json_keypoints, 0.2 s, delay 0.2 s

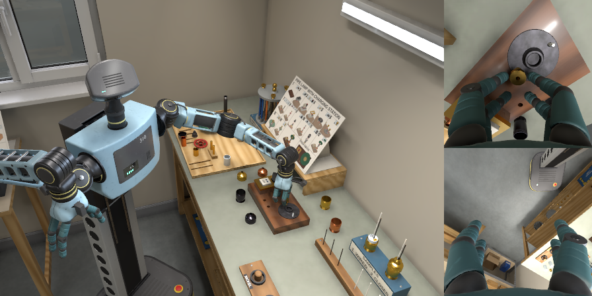R 271 -389 424, 0 0 -100, 0 100 0, 112, tips 19 -66 131, 19 66 131, -19 66 131, -19 -66 131. L 560 349 73, 0 0 -100, 12 -99 0, 28, tips 19 22 131, 19 -23 131, -19 -19 130, -19 19 130. Base. Camera 920 -759 1175, -41 69 -59, 86 51 0
{"right": {"points": [271.4, -389.5, 544.4, 271.2, -455.2, 424.4, 271.1, -323.5, 424.5], "thumb": [18.6, -65.9, 131.2], "index": [18.6, 65.7, 131.2], "middle": [-18.6, 65.7, 131.2], "ring": [-18.6, -65.7, 131.2]}, "left": {"points": [560.4, 348.9, 192.5, 563.2, 325.0, 72.5, 557.5, 373.2, 72.6], "thumb": [18.9, 22.1, 131.0], "index": [18.6, -22.6, 130.9], "middle": [-18.6, -18.8, 130.2], "ring": [-18.6, 18.9, 129.8]}, "base": [0.0, 0.0, 0.000]}

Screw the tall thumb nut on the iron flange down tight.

{"right": {"points": [271.5, -389.4, 544.4, 271.3, -455.1, 424.4, 271.2, -323.4, 424.5]}, "left": {"points": [572.3, 333.9, 193.3, 594.0, 324.3, 73.2, 549.7, 343.5, 73.4], "thumb": [19.0, 21.3, 130.9], "index": [18.6, -21.9, 130.8], "middle": [-18.6, -21.2, 130.9], "ring": [-18.6, 21.4, 130.5]}, "base": [-0.1, 0.0, 0.000]}
